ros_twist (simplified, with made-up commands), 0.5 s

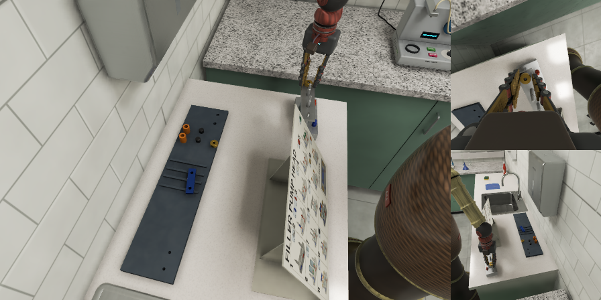R 477 -333 131, -1 0 -100, -98 18 1, 29. Base. Camera 480 478 779, 21 -56 -81, -94 -33 -1

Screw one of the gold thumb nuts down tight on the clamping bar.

twist: {linear: {x: 0.003, y: -0.001, z: 0.000}, angular: {x: 0.00, y: -0.01, z: 1.84}}
gripper: {position: 0.017}
cmd_vel: {linear: {x: 0.000, y: 0.000}, angular: {z: 0.000}}
